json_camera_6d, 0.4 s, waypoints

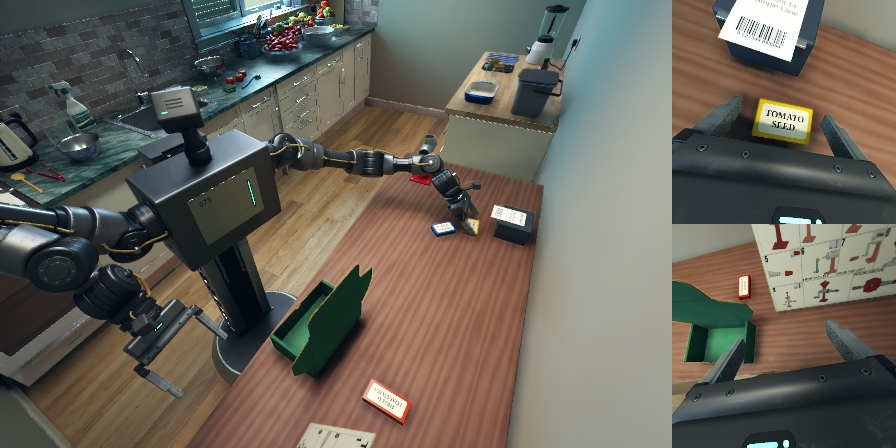R -264 266 599, 64 71 28, -44 64 -63, 110. L 537 -9 1207, 65 71 28, -41 64 -65, 110. Base. Camera 883, -4 -72 -69
{"right": {"position": [-0.264, 0.266, 0.599], "rotation": [0.628, -0.283, -0.725, -0.437, 0.642, -0.630], "gripper": 0.110}, "left": {"position": [0.537, -0.009, 1.207], "rotation": [0.641, -0.301, -0.707, -0.414, 0.639, -0.648], "gripper": 0.110}, "base": [0.000, 0.000, 0.000]}

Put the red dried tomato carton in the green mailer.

{"right": {"position": [-0.263, 0.265, 0.600], "rotation": [0.629, -0.284, -0.724, -0.437, 0.641, -0.631], "gripper": 0.110}, "left": {"position": [0.538, 0.003, 1.217], "rotation": [0.641, -0.301, -0.707, -0.414, 0.639, -0.648], "gripper": 0.110}, "base": [0.000, 0.000, 0.000]}
